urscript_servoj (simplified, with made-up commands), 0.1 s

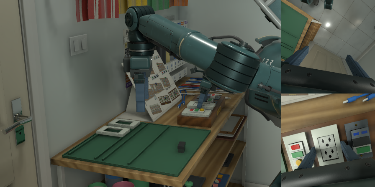R joints 115 123 -113 112 -105 77 7, 262 -580 885, 26 -8 -96, -27 -96 1, 71. L joints 116 42 -92 92 -70 104 -128, 462 207 1122, 0 0 -100, 0 100 0, 110. Torso joints 369. Base. Camera 373 1166 1396, 9 -96 -26, -100 -9 -3
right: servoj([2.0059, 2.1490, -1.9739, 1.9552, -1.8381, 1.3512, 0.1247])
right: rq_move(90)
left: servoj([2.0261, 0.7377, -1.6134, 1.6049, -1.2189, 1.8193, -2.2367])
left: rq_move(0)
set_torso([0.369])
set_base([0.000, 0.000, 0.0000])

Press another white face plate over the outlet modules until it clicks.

right: servoj([2.0038, 2.1490, -1.9827, 1.9532, -1.8413, 1.3407, 0.1251])
right: rq_move(112)
set_base([0.000, 0.000, -0.0001])
